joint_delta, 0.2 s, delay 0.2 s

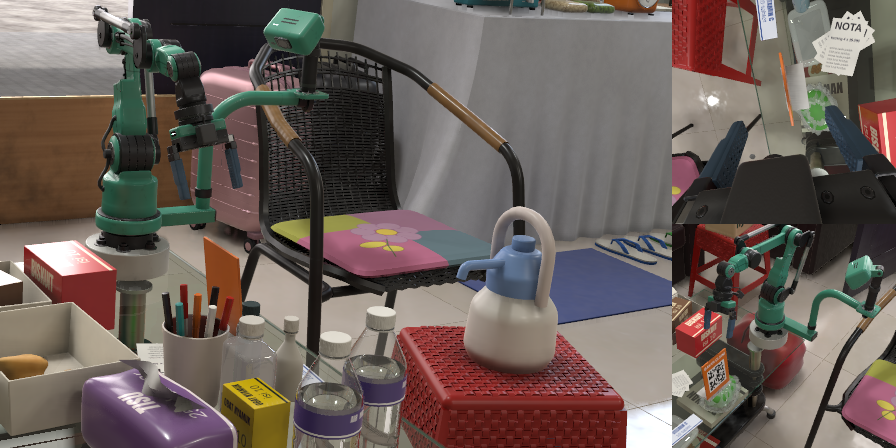R joints 5 -20 90 10 71 -6, 290 3 663, 34 13 -93, 1 -99 -14, 76. Camera 1726 -740 1086, -80 54 -28, 54 84 9

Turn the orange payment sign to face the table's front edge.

R502497489501500498500
